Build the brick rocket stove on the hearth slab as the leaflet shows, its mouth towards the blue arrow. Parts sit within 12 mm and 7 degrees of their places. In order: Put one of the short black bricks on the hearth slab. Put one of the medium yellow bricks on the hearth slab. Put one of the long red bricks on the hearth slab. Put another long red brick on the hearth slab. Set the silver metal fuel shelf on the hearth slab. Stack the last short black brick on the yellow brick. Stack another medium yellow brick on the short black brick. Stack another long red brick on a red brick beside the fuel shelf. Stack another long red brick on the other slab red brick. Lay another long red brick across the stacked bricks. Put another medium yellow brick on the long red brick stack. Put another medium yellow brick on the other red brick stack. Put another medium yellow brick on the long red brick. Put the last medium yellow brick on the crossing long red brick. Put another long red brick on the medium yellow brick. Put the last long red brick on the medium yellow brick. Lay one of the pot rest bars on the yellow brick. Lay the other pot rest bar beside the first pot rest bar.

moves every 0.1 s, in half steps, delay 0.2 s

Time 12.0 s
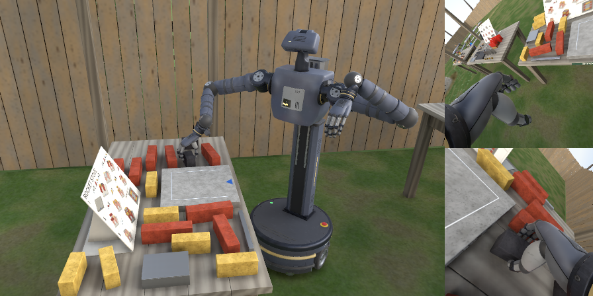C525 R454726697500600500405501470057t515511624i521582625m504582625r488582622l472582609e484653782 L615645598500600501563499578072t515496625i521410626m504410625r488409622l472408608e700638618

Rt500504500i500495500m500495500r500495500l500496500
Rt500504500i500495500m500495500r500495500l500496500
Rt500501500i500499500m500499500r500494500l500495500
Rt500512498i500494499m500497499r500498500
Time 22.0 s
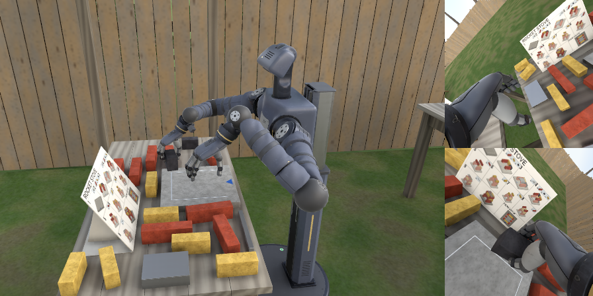C525 R440690626500600500404500471044t515516624i521575625m504575626r487575622l472574609e487658708 L484645509501600500599499512072t515496625i521410626m504410625r488409622l472408608e562638464

R502494496 B506502461
R500494497 B504502467
L503500498 B503502473
B503502482
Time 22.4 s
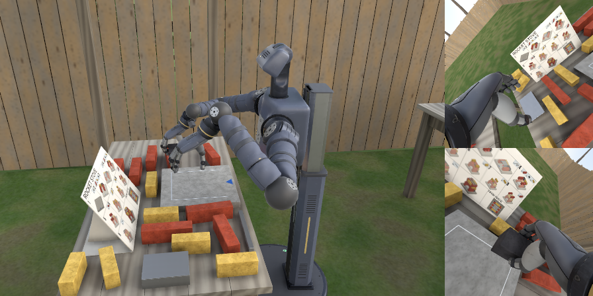C525 R442690642500600500401500483044t515516624i521575625m504575626r487575622l472574609e499658718 L471645520501600500600499499072t515496625i521410626m504410625r488409622l472408608e541638466

R503494498 B502502488
L500500497
R500496497
hold
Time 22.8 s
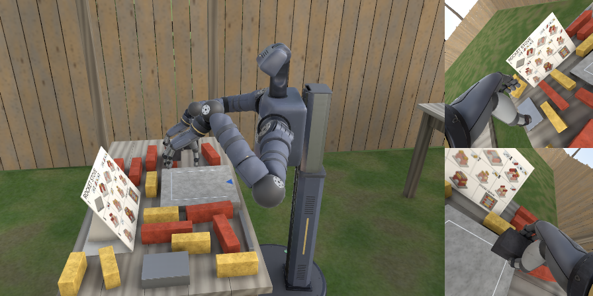C525 R443690649500600500401500488044t515516624i521575625m504575626r487575622l472574609e505658722 L466645525501600500600499494072t515496625i521410626m504410625r488409622l472408608e532638468

hold
hold
hold
hold
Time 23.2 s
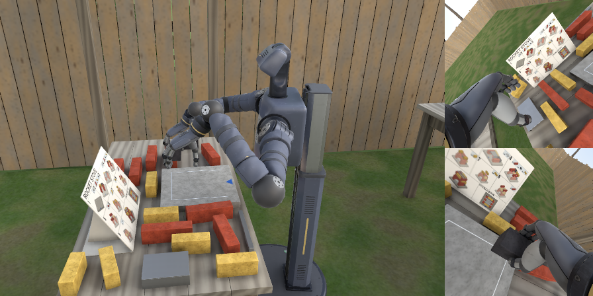C525 R443690648500600500401500488044t515516624i521575625m504575626r487575622l472574609e505658722 L466645525501600500600499494072t515496625i521410626m504410625r488409622l472408608e532638468

R502498499 L499502498 B500500500
R500508497 L486514490500496500500
R501522494 L466530480500494500500
R500540493 L447548471500490500500
R500552490500498500500 L436558465500488500500
